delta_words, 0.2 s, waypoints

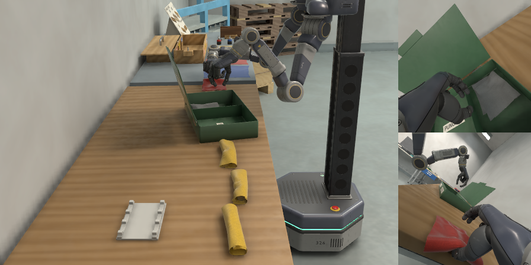R 51 661 2332, -8 79 -61, -10 -61 -78, 68, tips 15 6 125, 24 89 126, 6 88 126, -10 40 66, -22 39 59. L 67 555 1888, -8 100 -1, 98 9 17, 25, tips 15 -27 124, 24 -67 125, 6 -67 125, -10 -40 66, -21 -39 59. Base. Camera 1542, -1 38 92, 100 4 0

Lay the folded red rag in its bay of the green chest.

R down 1 away 1 tipaway 0 open 1t501500500i500500500m500500500r500500500l500500500 L left 1 tipleft 1 close 1t500501500i500499500m500499500r500500500l500500499 B500500500
